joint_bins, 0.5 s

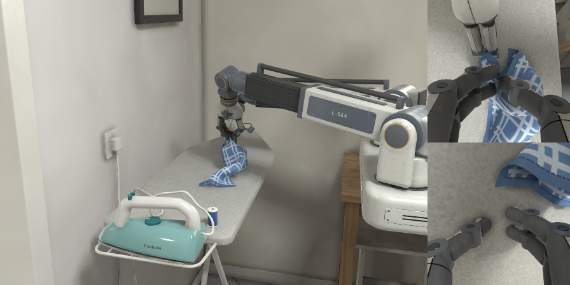R joints 21 86 184 21 -93 -109, 621 -294 902, 3 37 -93, 3 93 37, 14, tips 0 -16 146, 12 15 147, -12 15 147. L joints -28 96 188 21 -82 20, 598 -218 1015, 5 -43 -90, -99 11 -11, 0, tips 0 8 144, 12 -7 146, -12 -9 146. Torso joints 659. Camera 209 1355 1451, 27 -92 -28, -96 -28 0

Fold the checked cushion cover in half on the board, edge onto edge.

125 129 133 123 129 126 29 128 128 128 128 128 128 128 128 128 128 128 127 128 128 128 0 128 128 128 128 128 128 128 128 128 128
